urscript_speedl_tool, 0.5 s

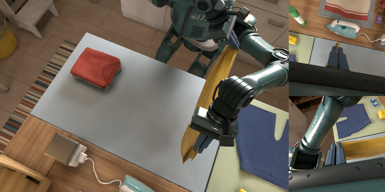R 335 597 437, 65 70 -29, -41 0 -91, 2. L 172 603 82, -23 85 -48, -91 -1 42, 4. Base. Camera 978, 2 93 37, 100 -2 0

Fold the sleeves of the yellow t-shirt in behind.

speedl(in_tool([-0.002, 0.000, -0.002, 0.00, 0.00, 0.00]), a=5) # right
rq_move(255) # right
speedl(in_tool([0.003, 0.000, 0.000, 0.02, 0.00, 0.01]), a=5) # left
rq_move(248) # left
set_base([0.000, 0.000, 0.000])
